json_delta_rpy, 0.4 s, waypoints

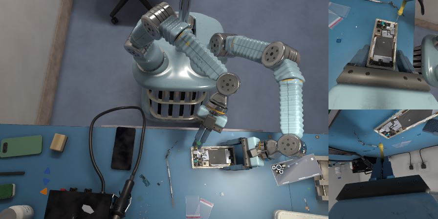R 575 43 101, 74 -36 -57, 44 90 0, 8. L 601 157 23, 4 -74 -67, -100 -6 0, 77. Camera 754 -77 930, -34 0 -94, -3 100 1

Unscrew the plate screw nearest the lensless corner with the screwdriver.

{"right": {"position": {"x": 0.1, "y": -0.2, "z": -3.2}, "rotation": {"roll": -0.1, "pitch": 0.0, "yaw": 0.1}, "grip": 0.00}, "left": {"position": {"x": 0.0, "y": 0.3, "z": 0.1}, "grip": 0.72}}
